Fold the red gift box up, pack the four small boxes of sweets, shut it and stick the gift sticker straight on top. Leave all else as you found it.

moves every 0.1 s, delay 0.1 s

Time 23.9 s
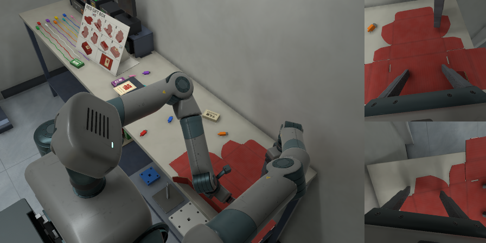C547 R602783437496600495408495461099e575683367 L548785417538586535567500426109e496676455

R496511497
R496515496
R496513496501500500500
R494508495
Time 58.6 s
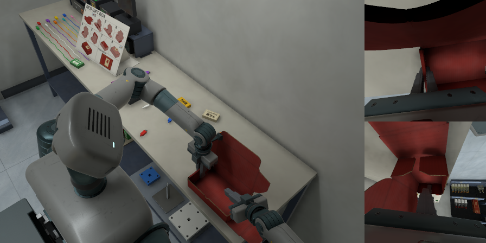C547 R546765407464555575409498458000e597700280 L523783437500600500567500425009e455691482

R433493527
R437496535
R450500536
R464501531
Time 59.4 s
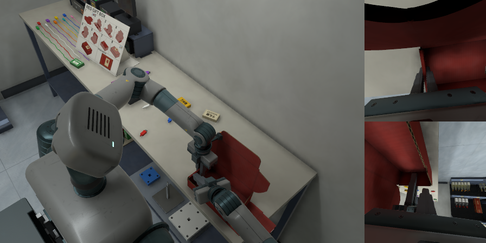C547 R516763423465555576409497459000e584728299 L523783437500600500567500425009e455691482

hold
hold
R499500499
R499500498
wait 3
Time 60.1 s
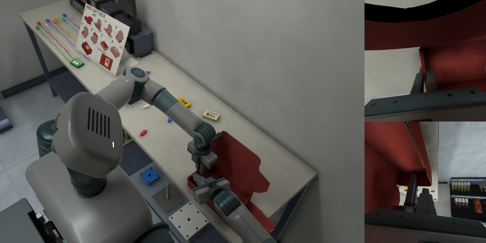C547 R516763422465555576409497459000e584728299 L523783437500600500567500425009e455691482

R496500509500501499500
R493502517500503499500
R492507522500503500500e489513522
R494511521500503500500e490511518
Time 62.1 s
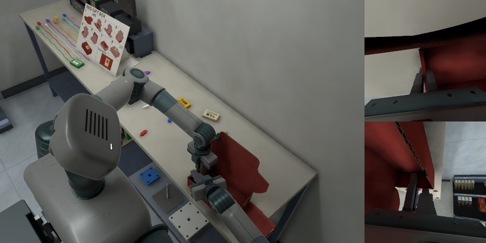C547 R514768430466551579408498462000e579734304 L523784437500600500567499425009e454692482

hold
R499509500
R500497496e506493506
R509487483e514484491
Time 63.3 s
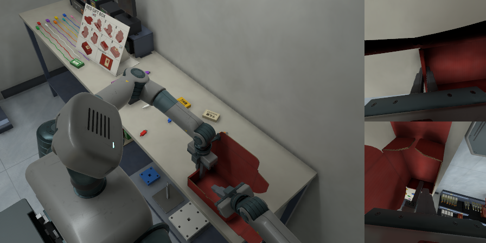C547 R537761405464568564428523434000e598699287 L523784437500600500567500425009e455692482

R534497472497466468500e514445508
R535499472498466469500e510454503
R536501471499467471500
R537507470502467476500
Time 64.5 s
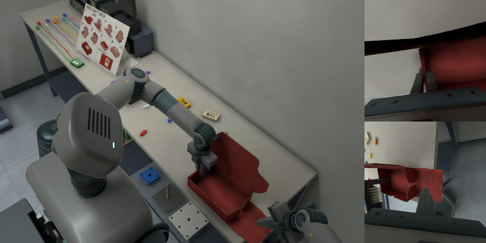C547 R578774374466586538551551431000e599681270 L523784437500600500567500425009e455692482

R527543471502492496500
R517543481
R507538491
R499527500500500500500
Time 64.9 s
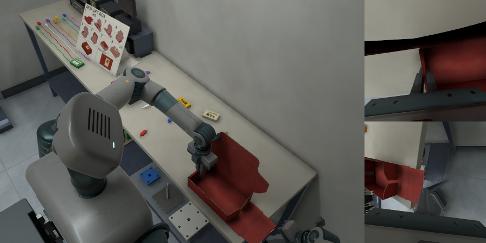C547 R586787367466586538558551436000e598686267 L523784437500600500567500425009e455692482

R494516505501500501500
R491506510
R488500512502500501500
R490488511502500501500
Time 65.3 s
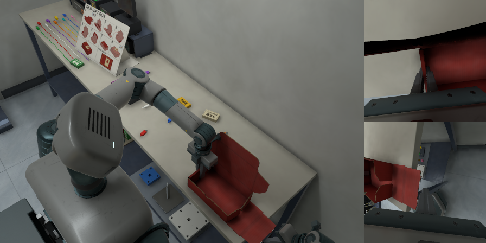C547 R584793369465585539557552436000e598690270 L523784437500600500567500425009e455692482

R492476508502500502500
R493467507503500503500e502487496
R490464509504500503500
R486465513505500504500
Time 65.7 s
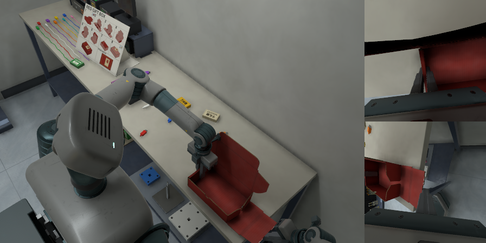C547 R582783371463583542555556438000e598687269 L523784437500600500567500426009e455692482

R483468517506500505500
R481471521506500505500
R479474523505500505500
R478479524502500502500
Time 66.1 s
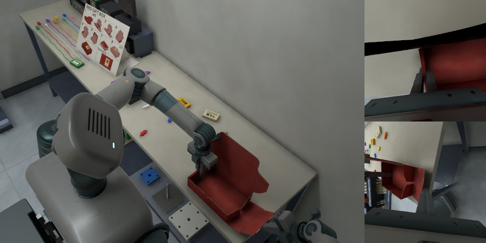C547 R577774377459579546553562441000e598686268 L523784437500600500567500426009e455692482

R477484524498500499500
R478489523493499494500e510485536
R480493521489499490510e511481546
R482496518486500487500e511475553
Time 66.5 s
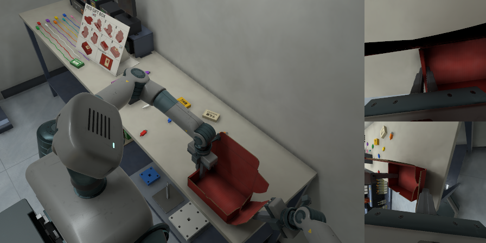C547 R570769384461581543554558440000e600683275 L523784437500600500567500425009e455692481

R485497516484500485523e509475558
R488497513483500484500e505478563
R490497511482500484522e502479564
R491499510482500484500
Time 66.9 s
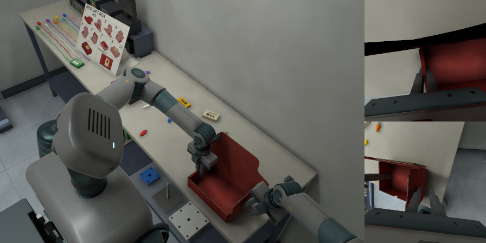C547 R565768390476593527562536431041e603675293 L523784437500600500567500425009e455692482

R491500510483500484521
R488502513483500485500
R486502515485500486500
R486507515489500490500
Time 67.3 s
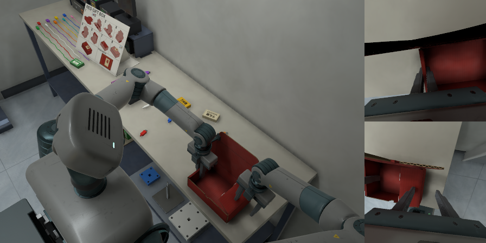C547 R562769393494600507566509426069e602669315 L523784437500600500567500426009e455692482

R488511513
R490519510
R492526507500500500493
R495533504
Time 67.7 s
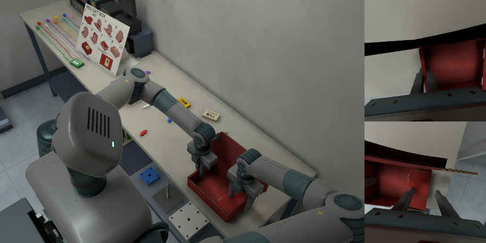C547 R558774398500600500567500425062e597671332 L523784437500600500567500425009e455692482

R497535501500500500484
R499529499
R501519497500500500492e498511502
R503509495
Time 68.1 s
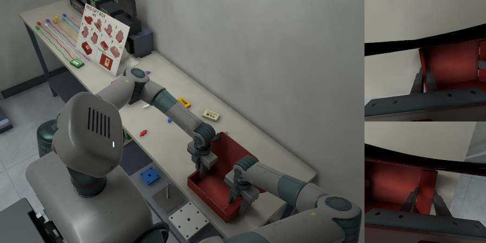C547 R557784399500600500567500425039e596677334 L523784437500600500567500425009e455692482

R505502494500500500486
R505499493
R505498494500500499490
R504498494499500499490
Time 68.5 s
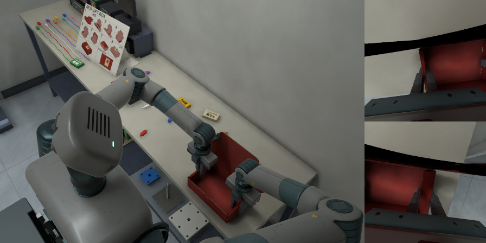C547 R558785397499600501567502425024e597678331 L523784437500600499567499425009e455692481

R503499496499500499490
R502499497499500499490
R502499498499500498490
R501499498499500498491 L498502500
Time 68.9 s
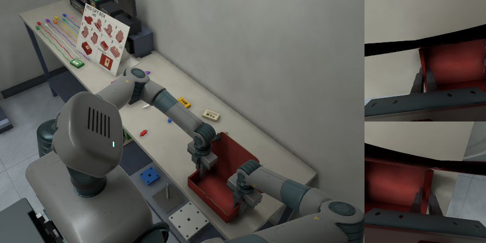C547 R559784396499600501567502425015e597678330 L523784437500600500567500425009e455692481

R500499499499500499493
R499500500499500499494
R499500500499500499495
R499499500500500500495
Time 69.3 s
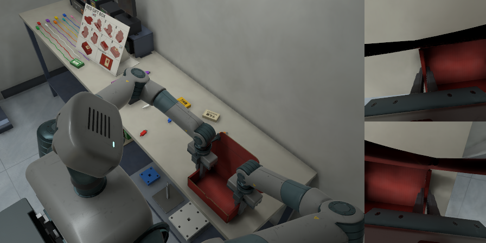C547 R559784396500600500567500425009e597677331 L523784437500600500567500425009e455692481

hold
hold
R499500500 L499501499500500500513
L499497499
L499487499
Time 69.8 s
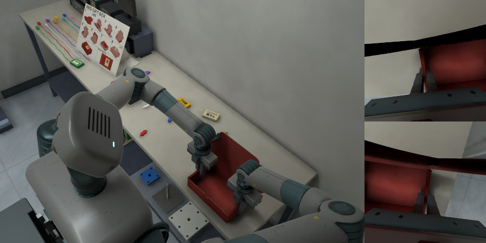C547 R559784396500600500567500425008e597677331 L523784437500600500567500426009e455692481

L500472499
L501452497499499499500
R499500499 L500442496497495499500e496468508
L501451489491482497500e487479509
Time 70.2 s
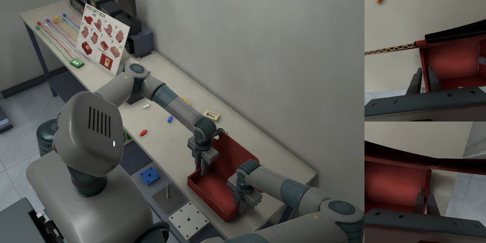C547 R559784396500600500567500425008e597677331 L523774437501600499567499426022e454688483

L504467482484468496478
L506481476478458494500
L506487475476454493500
L506489475476454493500
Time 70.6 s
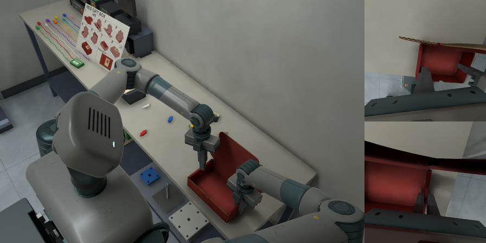C547 R559784396500600500567500425008e597677331 L525762431509598483589484458000e448684486

L506491474477456493500
L508494473475459494500
L510498472473462495500e467530498
L512501470470462495500
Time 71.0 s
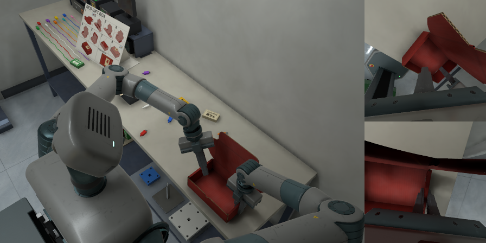C547 R559784396500600500567500425008e597677331 L528760421533587464594473520000e432695487

L514502468468461495500
L514503467466459494500
L515502466466460494500
L519503462469463494500
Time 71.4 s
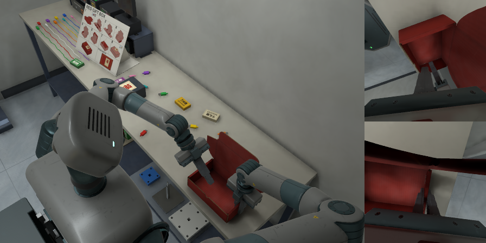C547 R559784396500600500567500425008e597677331 L532761411555571456575483564000e423706484

L525504457474469495500
L535505452483480497500
L542507451492489498500e540552457
L540510460
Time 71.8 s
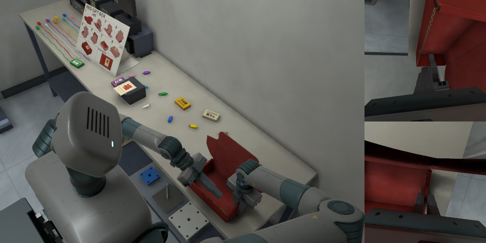C547 R559784396500600500567500425008e597678331 L544763395572555459548502588000e424735467

R500501499 L531514473
R499503499 L518517488
R499505499 L508517496
L502515500
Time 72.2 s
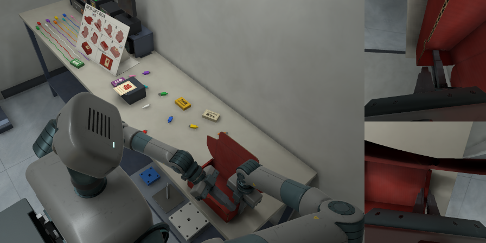C547 R559784396500600500567500425008e597678331 L552767388573555460547502588000e432740461

L500517501
R499505499500500500500 L498519501500500502500
L497521502
hold
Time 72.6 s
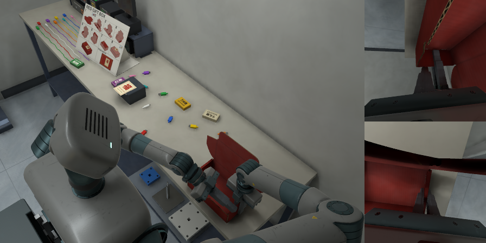C547 R559785396500600500567500425008e597678331 L553768388575551459547502588000e430742460

hold
L498521502
hold
hold
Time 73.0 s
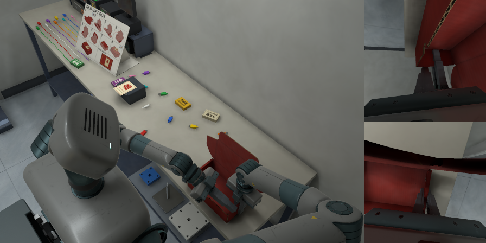C547 R559785396500600500567500425009e597678331 L553768388576550458548501588000e430742459

hold
hold
hold
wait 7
L497511502
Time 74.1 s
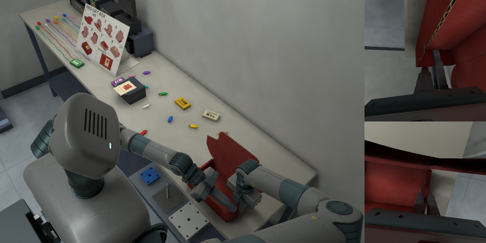C547 R559785396500600500567500425009e597678331 L553768388576550458548502588000e430742460

L497501502
L496497502
L495494503
hold
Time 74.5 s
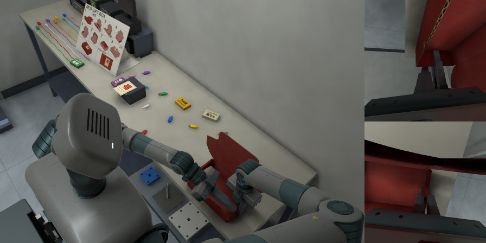C547 R559785396500600500567500425009e597678332 L553768388574554459547503588000e431742460

hold
L499498500
hold
hold
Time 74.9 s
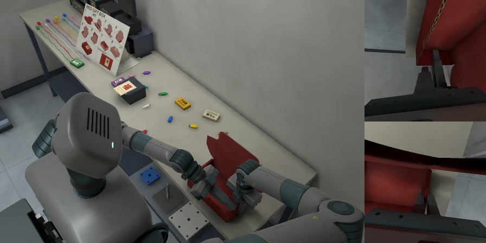C547 R559785396500600500567500425009e597678331 L552766389573555459547502588000e432741461

L500503499
L500506499
L500509499e500499500
L500510500
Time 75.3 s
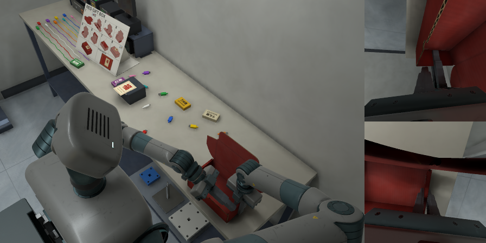C547 R559785396500600500567500425009e597678331 L552768388573555459547503588000e431741460

L499513500
L498516501
L497519502
L496522503
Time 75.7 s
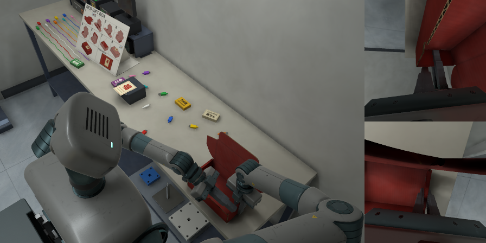C547 R559785396501600500567499425009e597678332 L553768388575552458548502588000e431741460

hold
L496523503
hold
hold
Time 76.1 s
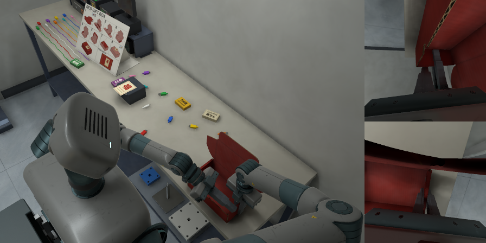C547 R559785396501600500567499425009e597678332 L553768388576550458548502588000e429742460

hold
R499504499
hold
hold
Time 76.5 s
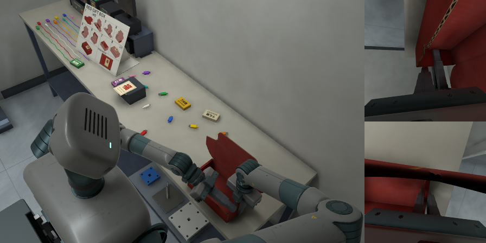C547 R559785396501600500567499425009e597678332 L553768388576549458548502588000e429742460

hold
L495509503
L491496505
L477487517
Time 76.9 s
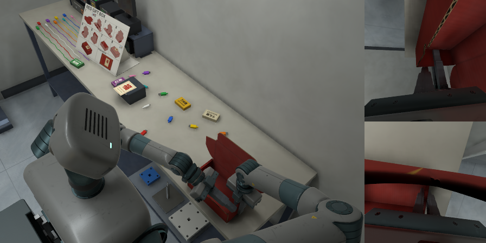C547 R559785396501600500567500425009e597678332 L552768388575552458547502588000e429741460

L464480531503501504500e471470531
R499502499 L454479543506505501500e460452543
R499500500500500500515 L452484549511511501500
R499499500 L458489547519520501500
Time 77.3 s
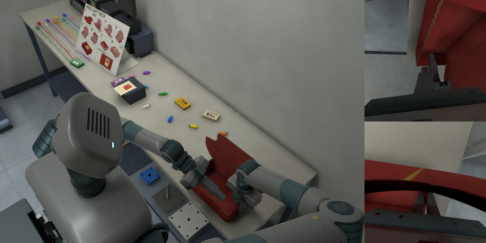C547 R559785396500600500567500426013e597678331 L540762399572556459550499587000e421734468

R499497499 L466491542527528501500
R500487498 L471491538532533501500
R500475498 L473492536534535501500
R501458497 L473493536535536502500
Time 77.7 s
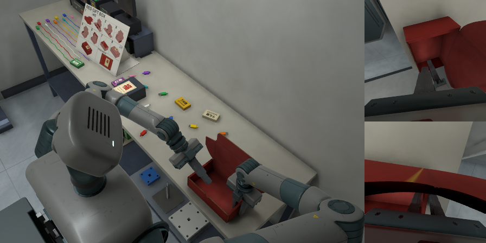C547 R559783396500600500567500425024e597677331 L529759414558570458574476563000e415710483

R501447493501501500500e505466489 L473495537535536502500
R507446481502505498500 L473497537535535503500
R513453466504510497500 L474499538536534504540
R518465453506513495500 L474501538536534505540e515468506
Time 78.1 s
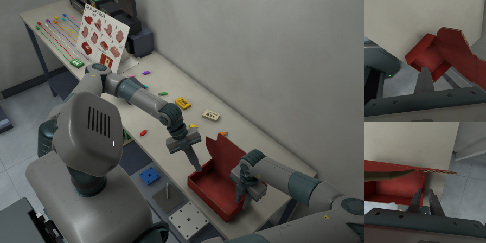C547 R561764391502600503563500422024e600664322 L518758429539588473592461507005e419690489

R522475445507515495540 L475502539537533505540e516470504
R523481442507516494540 L475502539536533505514
R522483442507516494540 L476502540536533505500
R519485449507514495540 L477502543536532505500
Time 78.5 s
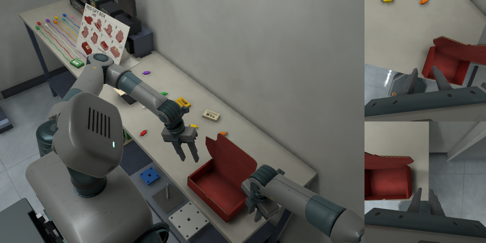C547 R569757375509599510550504413024e603660303 L510759441529595496588471462050e421682491

R516488458505512496540e496499445 L481502546534529505500
R510492473503508497540e497497465 L495503554526519504500
R505496487501504498521 L511503562517509503500
L524504569509499502500
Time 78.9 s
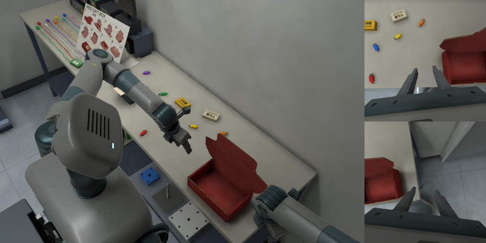C547 R574753361515598515538508408068e602659282 L506760457527594522572496430050e421677491

L531504570504493501524e510495500
R499500500 L534503569502491500500e516496499
L535502567501490499500e519496499
L535502567500490499500
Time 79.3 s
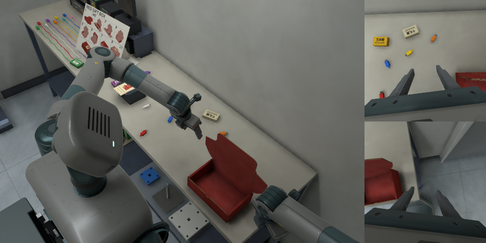C547 R574753361516598514538507408074e602659281 L517761482524593528576501435074e423675491

L535502567500489499500
L535502568500489499500
R499499500 L535503568501490499500
L535507566501491499500
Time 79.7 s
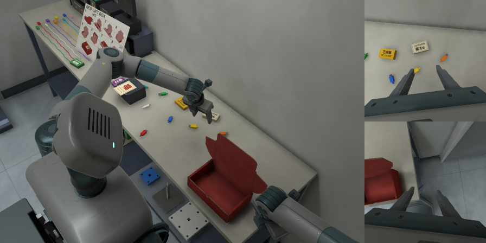C547 R574753361516598514538507408074e602659281 L529763506520593531583500445074e432675491

L532512561501492499530
L526519548501494499500
L518522534
L509517517
